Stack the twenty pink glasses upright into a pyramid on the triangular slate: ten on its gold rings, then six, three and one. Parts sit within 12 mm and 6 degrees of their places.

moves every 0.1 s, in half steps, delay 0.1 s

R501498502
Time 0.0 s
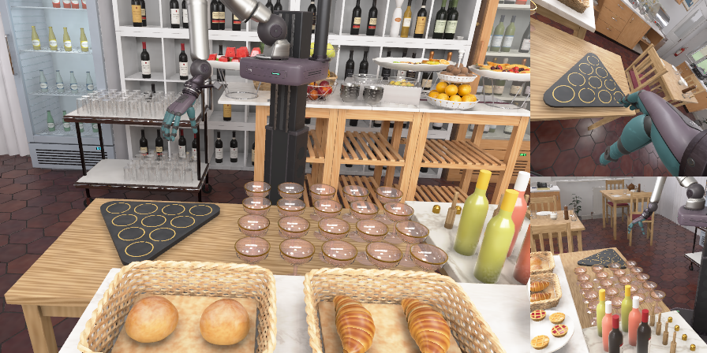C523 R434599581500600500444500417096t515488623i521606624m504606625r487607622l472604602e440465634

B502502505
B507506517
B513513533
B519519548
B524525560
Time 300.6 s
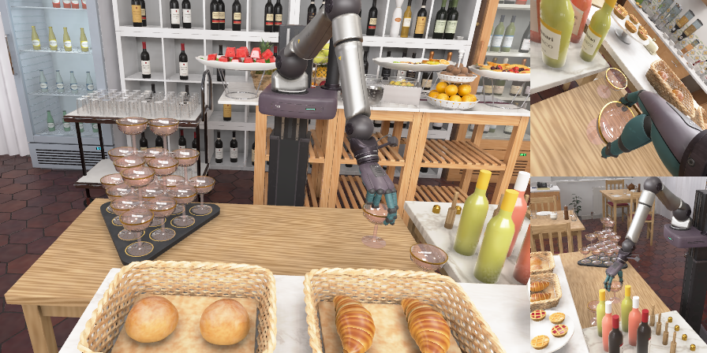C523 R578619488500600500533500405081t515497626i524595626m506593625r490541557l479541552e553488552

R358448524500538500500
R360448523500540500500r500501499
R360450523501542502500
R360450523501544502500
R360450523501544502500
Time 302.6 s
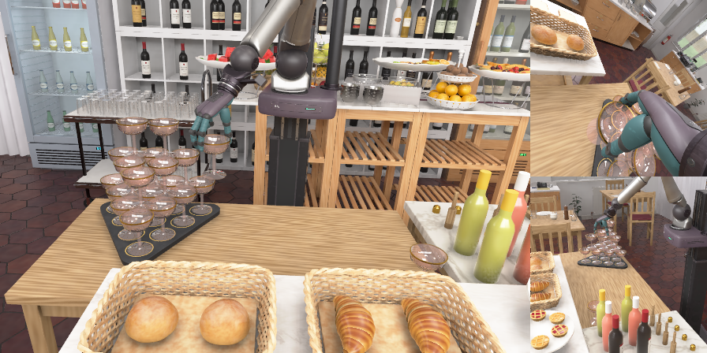C523 R465578501500600500422500437081t515497626i524595626m506593625r490542556l478542551e530468567

R360444506500536500500e459518472
R358446507501536502500e452522470
R362454512501532502500e446528468
R366466517499530503500
R381486524498524501500
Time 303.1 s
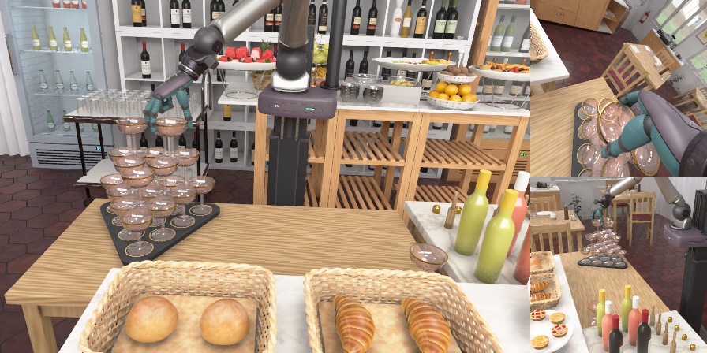C523 R439568502500600500410500457081t515497626i524595626m506593625r490542556l478542551e523471563

R402506528498520501500
R432522524
R458528519500508500500t500515502i499493501m500489500r500501500
R479520512
R492510507
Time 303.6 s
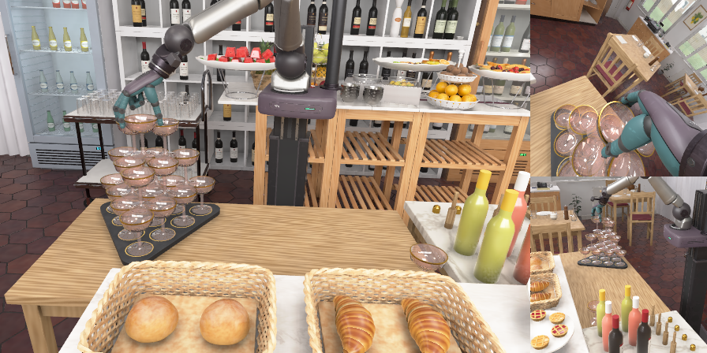C523 R420569506500600500405500469081t515497626i523595626m506593625r490543556l478542551e513477559

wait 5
R503498501
hold
hold
hold
R501508502503500501500
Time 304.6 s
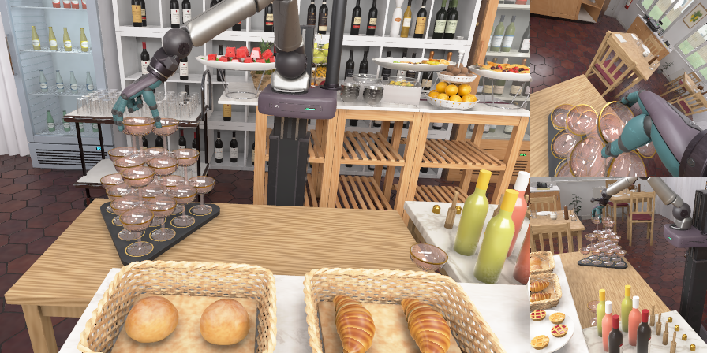C523 R419571506500600500405500470081t515497626i523595626m506593626r490543556l478542551e512478558

R501518502504500501500
R501524502
R501524502504500499500
R501520502
R499516503
